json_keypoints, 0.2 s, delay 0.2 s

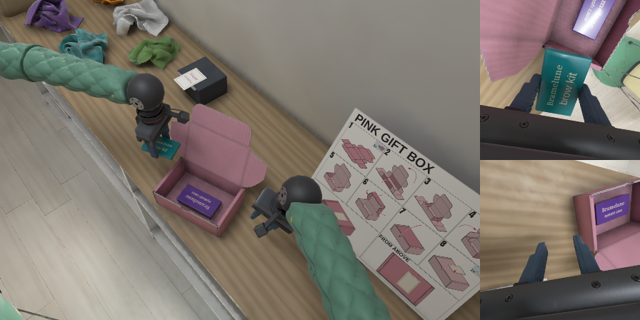R 687 -271 147, -5 37 -93, -14 92 38, 40. L 681 88 175, 0 1 -100, -95 -30 0, 57. Base. Camera 310 -502 1037, 45 36 -82, 63 -78 0
{"right": {"points": [693.7, -315.8, 258.2, 691.4, -298.4, 135.8, 682.8, -243.7, 158.3]}, "left": {"points": [681.1, 86.9, 294.9, 644.2, 76.0, 174.9, 717.7, 99.4, 175.0]}, "base": [0.0, 0.0, 0.000]}

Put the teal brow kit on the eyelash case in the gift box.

{"right": {"points": [692.3, -315.6, 258.9, 690.2, -298.2, 136.5, 681.5, -243.5, 159.0]}, "left": {"points": [674.0, -5.2, 267.5, 639.0, -11.8, 147.3, 710.1, 1.3, 147.6]}}
